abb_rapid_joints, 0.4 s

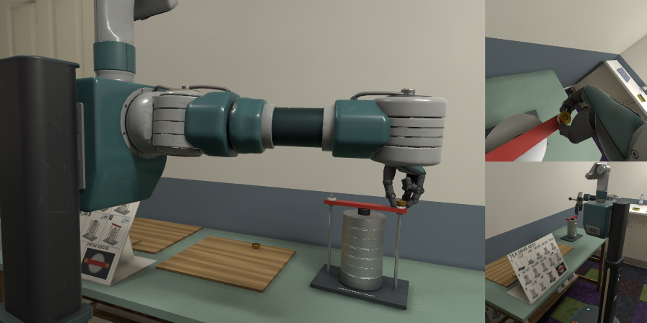R joints 86 77 -83 101 54 -82 75, 541 -448 244, 1 1 -100, 65 -76 0, 18, tips 12 29 123, 24 61 125, 7 64 125, -10 40 64, -21 39 57. Torso joints 723. Base. Camera -368 -553 416, 84 53 -10, 53 -85 2
MoveAbsJ [86.1,76.6,-82.8,100.8,54.3,-82.2,75.2], vmax, fine, tool0;
g_MoveTo 18.3;
Set_thumb [12.1,29.2,123.4];
Set_index [23.7,61.1,124.9];
Set_middle [6.6,63.9,124.7];
Set_ring [-10.1,39.9,63.5];
Set_little [-21.0,39.4,57.3];
Set_torso [722.7];
Set_base [0.0,0.0,0.0];

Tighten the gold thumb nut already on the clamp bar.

MoveAbsJ [85.1,64.6,-80.6,89.8,53.2,-107.8,107.3], vmax, fine, tool0;
g_MoveTo 0.0;
Set_thumb [20.4,56.4,113.2];
Set_index [21.5,48.0,119.9];
Set_middle [6.0,50.2,119.5];
Set_ring [-10.0,39.9,58.8];
Set_little [-20.9,39.4,53.8];
